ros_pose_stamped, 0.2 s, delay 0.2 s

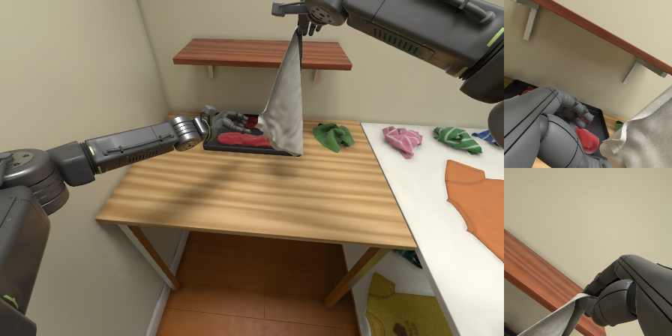R 714 -47 1326, 55 7 -83, 83 -1 55, 0, tips 15 45 100, 15 52 107, 4 40 102, -11 41 102, -24 43 92. L 690 84 1082, 23 -89 -38, -97 -25 1, 50, tips 13 -8 105, 18 -71 105, 3 -71 105, -11 -71 102, -23 -73 92. Base. Head 6 45. Camera 137 9 1452, 71 7 -71, 10 -100 0
right_pose: {position: {x: 0.7135, y: -0.0473, z: 1.3260}, orientation: {x: 0.673, y: 0.681, z: 0.229, w: 0.178}}
right_gripper: {position: 0.0000}
right_thumb: {thumb_x: 0.0146, thumb_y: 0.0454, thumb_z: 0.1000}
right_index: {index_x: 0.0154, index_y: 0.0517, index_z: 0.1066}
right_middle: {middle_x: 0.0040, middle_y: 0.0399, middle_z: 0.1016}
right_ring: {ring_x: -0.0106, ring_y: 0.0407, ring_z: 0.1023}
right_little: {little_x: -0.0236, little_y: 0.0429, little_z: 0.0919}
left_pose: {position: {x: 0.6901, y: 0.0835, z: 1.0816}, orientation: {x: 0.660, y: -0.506, z: 0.438, w: 0.342}}
left_gripper: {position: 0.0495}
left_thumb: {thumb_x: 0.0128, thumb_y: -0.0085, thumb_z: 0.1049}
left_index: {index_x: 0.0178, index_y: -0.0705, index_z: 0.1055}
left_middle: {middle_x: 0.0034, middle_y: -0.0707, middle_z: 0.1053}
left_ring: {ring_x: -0.0107, ring_y: -0.0710, ring_z: 0.1021}
left_little: {little_x: -0.0230, little_y: -0.0727, little_z: 0.0918}
base: {forward: 0.0000, left: 0.0000, turn_left: 0.000}
head: {pan: 0.098, tilt: 0.779}

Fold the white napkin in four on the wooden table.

right_pose: {position: {x: 0.7133, y: -0.0475, z: 1.3261}, orientation: {x: 0.672, y: 0.681, z: 0.229, w: 0.178}}
right_thumb: {thumb_x: 0.0158, thumb_y: 0.0600, thumb_z: 0.0915}
right_index: {index_x: 0.0160, index_y: 0.0295, index_z: 0.0976}
right_middle: {middle_x: 0.0039, middle_y: 0.0402, middle_z: 0.1013}
right_ring: {ring_x: -0.0106, ring_y: 0.0406, ring_z: 0.1023}
right_little: {little_x: -0.0235, little_y: 0.0429, little_z: 0.0919}
left_pose: {position: {x: 0.7007, y: 0.0627, z: 1.0814}, orientation: {x: 0.651, y: -0.548, z: 0.400, w: 0.342}}
left_gripper: {position: 0.0499}
left_thumb: {thumb_x: 0.0128, thumb_y: -0.0083, thumb_z: 0.1049}
left_index: {index_x: 0.0178, index_y: -0.0709, index_z: 0.1055}
left_middle: {middle_x: 0.0035, middle_y: -0.0708, middle_z: 0.1053}
left_ring: {ring_x: -0.0106, ring_y: -0.0712, ring_z: 0.1021}
left_little: {little_x: -0.0230, little_y: -0.0725, little_z: 0.0918}
base: {forward: 0.0002, left: 0.0000, turn_left: 0.000}
head: {pan: 0.097, tilt: 0.781}
